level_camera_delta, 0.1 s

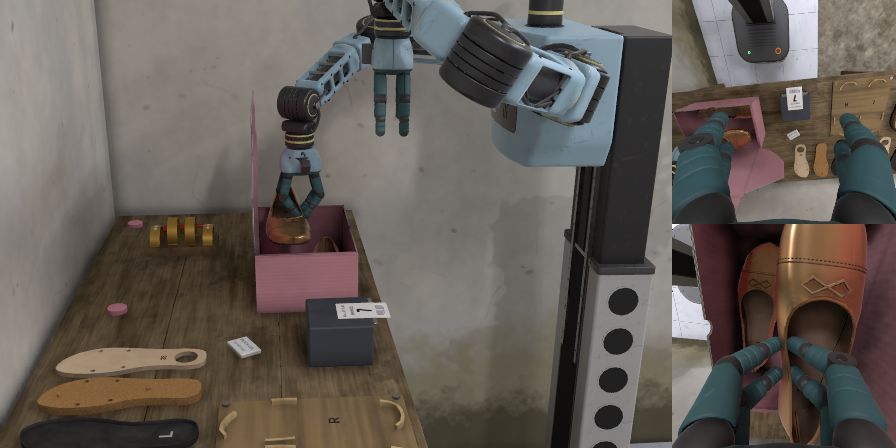R -74 520 1575, 0 100 0, -98 0 -19, 3, tips 19 -9 130, 19 10 131, -19 11 131, -19 -9 131. L 90 274 1303, 0 100 0, -3 0 -100, 112, tips 19 66 131, 19 -66 131, -19 -66 131, -19 66 131. Base. Camera 677, 0 33 94, 100 0 0

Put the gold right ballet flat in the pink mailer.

R495547502499499501497t500512495i500480489m500480490r500517491 L500500500i500500500m500500500r500500500 B500500500
